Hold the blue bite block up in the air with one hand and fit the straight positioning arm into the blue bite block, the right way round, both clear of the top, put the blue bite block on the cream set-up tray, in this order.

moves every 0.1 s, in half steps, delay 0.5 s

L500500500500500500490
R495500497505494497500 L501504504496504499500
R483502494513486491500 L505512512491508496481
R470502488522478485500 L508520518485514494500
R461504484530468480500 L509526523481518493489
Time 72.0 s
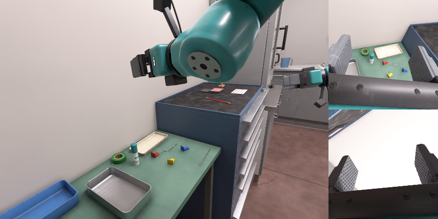C519 R622537424415521549447468422094 L493507354449517584586500551094

R449504479539458477500 L510530525479520493500
R442504475548450473500 L512532528480522491489
R437504472556444473500 L512532528480522491500
R437506472558442475500 L512532526479522493500
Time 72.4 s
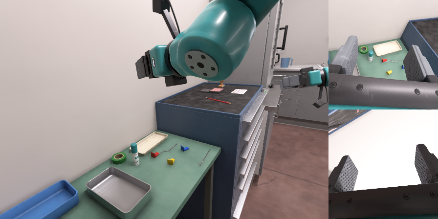C519 R619537423412522543453479414094 L494509356455524586589501546074

R437508472559442477500 L512532528481524493500
R437506472559442479500 L514532528481524493500
R437506472560442482500 L515536532481526493500
R439506473562440484500 L515536532482526491500
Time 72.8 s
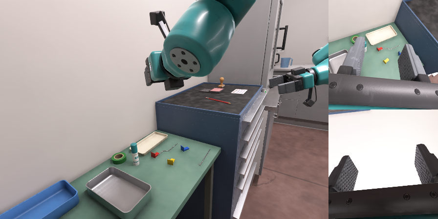C519 R607538417406529519486518403094 L496516362470539587595502531054

R440508475561440486500 L516538535482530491500
R440510475561438488500 L519544540481534493500
R438512476560436490500 L523558551479542493500
R438512476560436492500 L527572564478552490500
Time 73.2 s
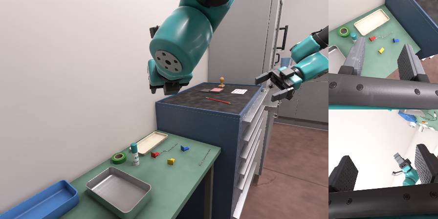C519 R595539412408540496527554420094 L499522368486552585599501516054

R440512477559436494500 L529584573482558491500
R441514479557434493500 L531588574487556493500
R441516481555434495500 L529592573491554496500
R443518482554436497500 L527596573496550499500
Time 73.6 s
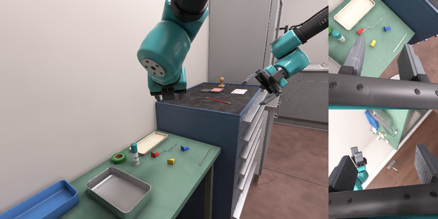C519 R582541406419555478559576473094 L503531376509563577600496492054

R452516484546446497500 L525596566502544500500
R460516488536454496500 L522600563506540501500
R471512493525466498500 L521602559507536504500
R481508495516478500500 L517600549511532505500
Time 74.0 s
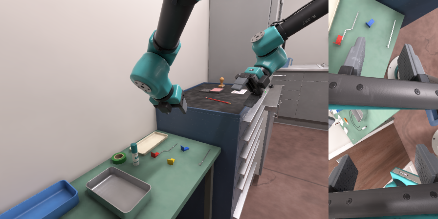C519 R566545401438572469558568545094 L510552394544571554585487449054

R488504497508488500500 L515588541511524505500
L510576533509518504500
L508550525509512506500
L504534516505508503500
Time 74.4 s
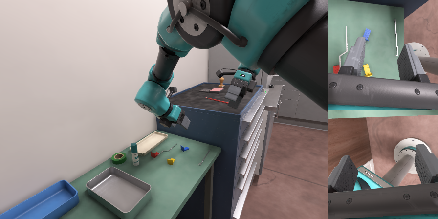C519 R558548399450582471538551577094 L514571407557571542567489427054

L502518509503504503500
hold
hold
hold
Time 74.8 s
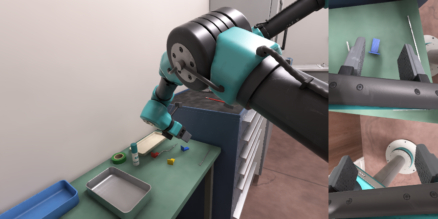C519 R556548398452583472532546583094 L517590415561571536553498415054

L501516502500502500492
L501534502500504500500
L500540502
L500536500500502500490
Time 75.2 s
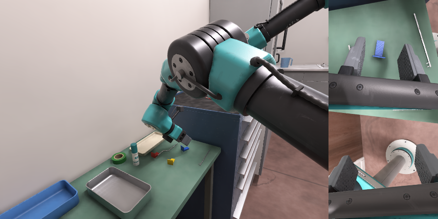C519 R556548398452583472532546583094 L517592417560571536551500414054

L500526500
L500516500
hold
hold
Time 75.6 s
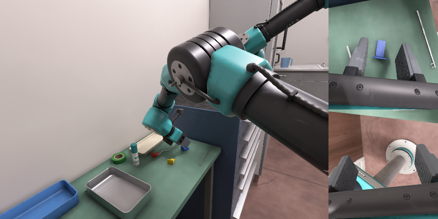C519 R556548398452583472532546583094 L517597417561571535550500413046

L500498500500500500464
L500500500
hold
hold
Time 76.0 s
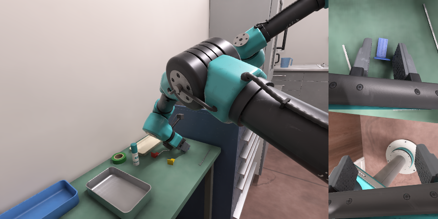C519 R556548398452583472532546583094 L517602417561571535549500413036

hold
hold
R486506497509490498487 L500482500
R471514491517476498475 L500460500
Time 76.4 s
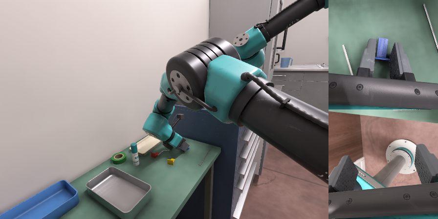C519 R556548398452583472532546583094 L517602417561571535549500413024

R454524485523462497500 L497438495500498500500
R442534486530452495475 L495430488
R432552485537438491500 L486432466500498500500
R429570487540428489480 L479444443500496500500
R438586491538424487500 L472462429500494498500
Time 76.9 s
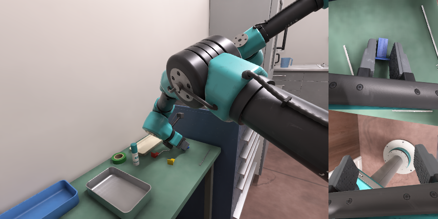C519 R553550397455585473525541588082 L517597417561571535549500413024

R453598499537422484500 L474476428
R474602506531424483500 L476486437498496500500
R493602511527428484500 L482488448
R503588513520438484500 L488494464500498500500
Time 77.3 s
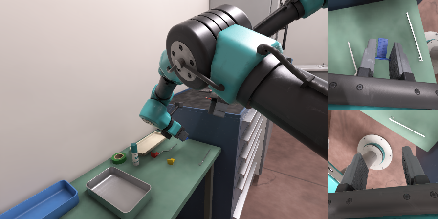C519 R539560394471594480485516598048 L514584410560571537551500414024

R505572512515450487500 L493496480500498500500
R506550510508466492500 L496498491
R505530505505480495500
R501514502503490497500
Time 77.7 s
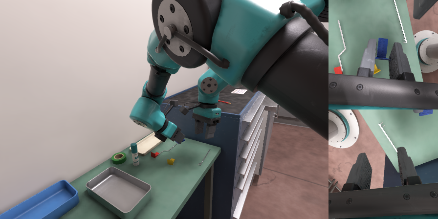C519 R532582395491599493435500576044 L510580396559571538554500416024

hold
R500500500
hold
R502504500500500500480
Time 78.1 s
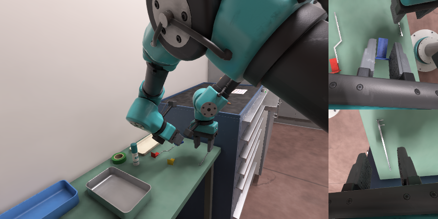C519 R533594397499600499416500555044 L508579393559571539555500416024

R503516503
R505532505500502500500
R503540505
R501538502
R501528502
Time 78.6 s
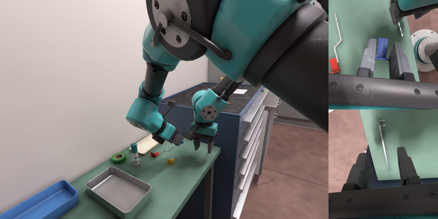C519 R533594397500600500415500553044 L508579393559571539555500416024

R501518502
hold
R500502500
hold
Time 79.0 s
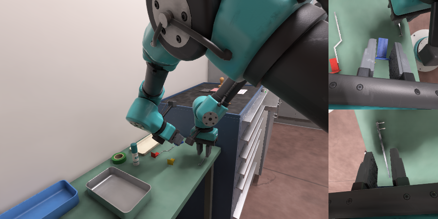C519 R534602398500600500416500554024 L508579393559571539555500416024

hold
R500502500500500500492
R500504500
R500506500
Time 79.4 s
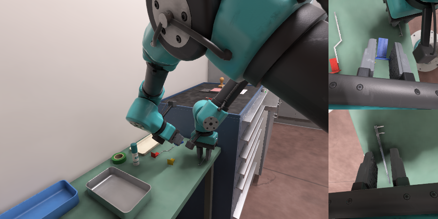C519 R534604398500600500416500554024 L508579393559571539555500416024

R500506500
R500508500
R500508500
R500506500
R500506498
R500500500
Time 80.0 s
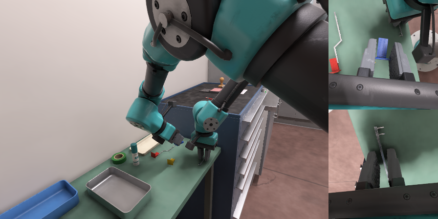C519 R534605398500600500416500554016 L508579393559571539555500416024

hold
hold
hold
hold
hold
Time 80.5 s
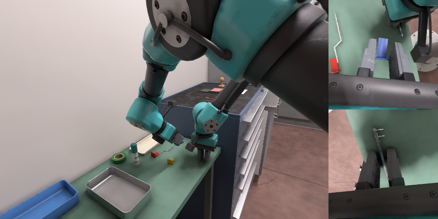C519 R534606398500600500416500554016 L509579393559571539555500416024

R500500498500500500484
hold
hold
hold
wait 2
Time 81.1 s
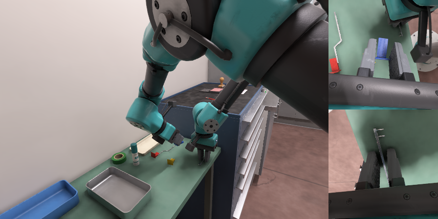C519 R534606398500600500416500554016 L508579393559571539555500416024

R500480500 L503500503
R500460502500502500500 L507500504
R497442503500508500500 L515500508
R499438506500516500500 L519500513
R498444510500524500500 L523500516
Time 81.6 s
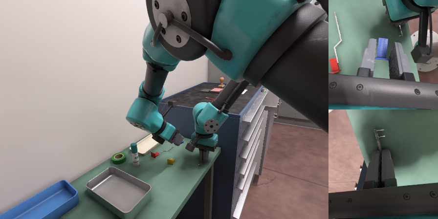C519 R534606398500600500416500554002 L508579393559571539555500416024

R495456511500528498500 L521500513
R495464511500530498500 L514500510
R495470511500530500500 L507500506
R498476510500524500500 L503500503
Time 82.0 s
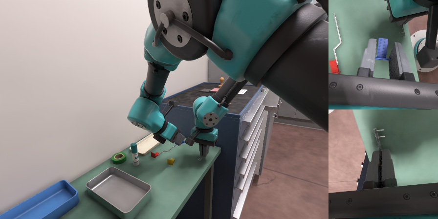C519 R534599398500600500417500556002 L510579394559571539555500416024

R499480506500518500500
R499488504500514500500
R500496502500510500500
R500498502
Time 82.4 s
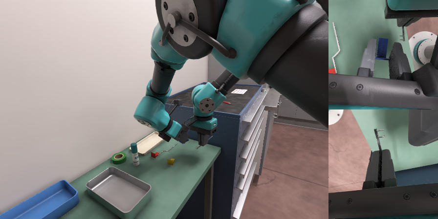C519 R533587400500600500432500574002 L514579397559571539555500416024

R500496502
hold
hold
hold
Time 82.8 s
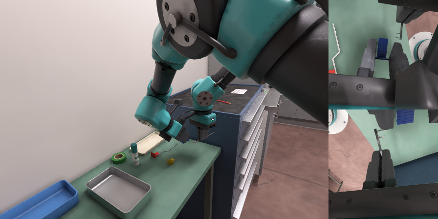C519 R533584402500600500443500582002 L515579397559571539555500416024

R489500495
R478500490
R477500492500500498500
R486500497
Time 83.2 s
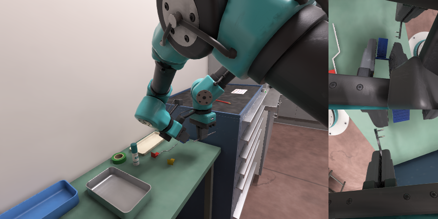C519 R533583402500600500443500582002 L515579397559571539555500416024

R492500500
R495500503
R497500503
hold
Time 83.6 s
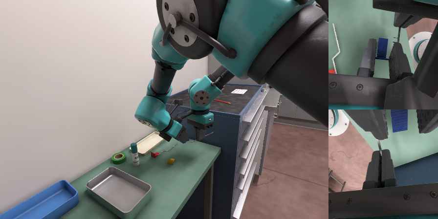C519 R529583401501600500443501582002 L515579397559571539555500416024

hold
hold
R500500502
R499500506
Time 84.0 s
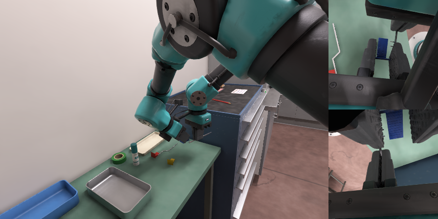C519 R528583401501600500443501582002 L515579397559571539555500416024

R496500507
R494500507
R494500507
R496502507
hold
R499502504502502500500
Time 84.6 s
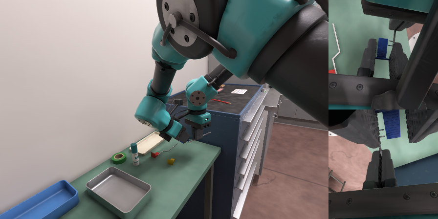C519 R528583402501600500443501582002 L515579397559571539555500416024

hold
hold
R497500505
R496500507
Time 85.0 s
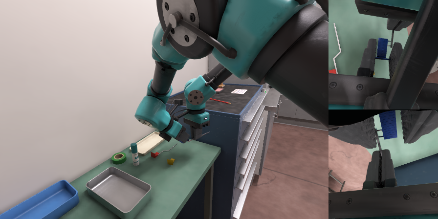C519 R527583403501600499443501582002 L514579398558571539555501417024

R496500507
R496500509
R493500511502502500500
R493500511
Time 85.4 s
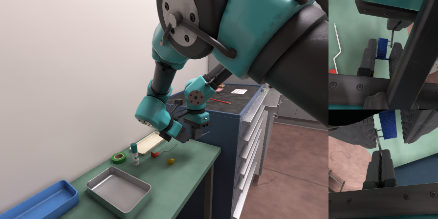C519 R527583403501600500443501582002 L514579398558571540555501417024

R494500509501502502500
R493500511
R493500511
R494502509
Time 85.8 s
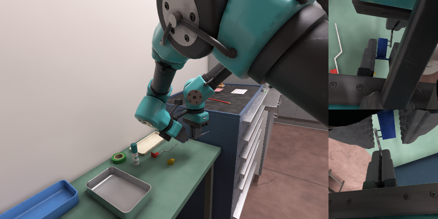C519 R526583404501600499442501582002 L514579398558571540556501417024

R496500507 L505500495
R496500507502504500500
hold
hold
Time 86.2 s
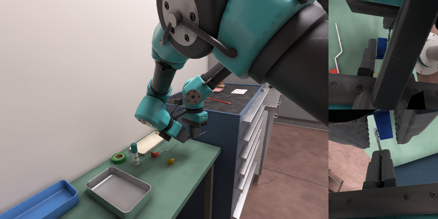C519 R526583405501600499442501581002 L514579398558571540556501417024

R500502500
R506502493502506500500
R506502491502506500500
R504502493
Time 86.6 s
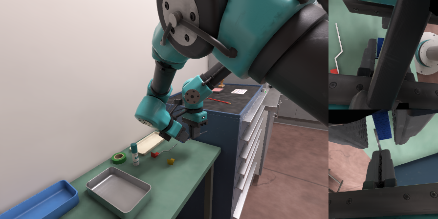C519 R526583405501600499441502581002 L514579398558571540556502417024

hold
hold
R500502498500500500500
hold
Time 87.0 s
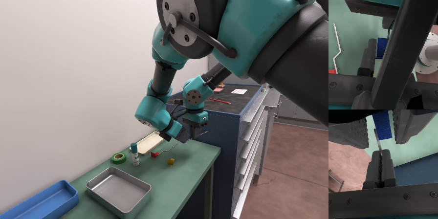C519 R526583404501600500443501582002 L515579397559571539555500416024

R500502498500500500522
hold
hold
hold
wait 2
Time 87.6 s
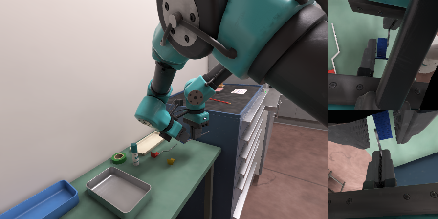C519 R527583403500600500444500583002 L515579397559571538554500416024

hold
hold
R505478503
R511456507498500501500 L498500501
